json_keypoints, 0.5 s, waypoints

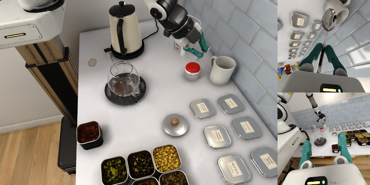R 345 -17 377, -9 99 -8, 99 9 7, 72. L 282 642 217, 26 61 -75, -31 79 53, 7. Camera 697 382 587, -63 7 -78, 20 98 -7
{"right": {"points": [355.9, -135.7, 387.1, 299.8, -20.8, 374.0, 391.2, -12.3, 380.7]}, "left": {"points": [250.7, 568.8, 307.2, 278.3, 652.3, 224.4, 286.5, 631.3, 210.3]}}

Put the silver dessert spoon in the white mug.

{"right": {"points": [354.5, -133.9, 387.6, 298.4, -19.1, 374.3, 389.7, -10.5, 381.1]}, "left": {"points": [237.4, 704.0, 303.9, 284.4, 761.4, 209.0, 287.8, 742.9, 201.7]}}
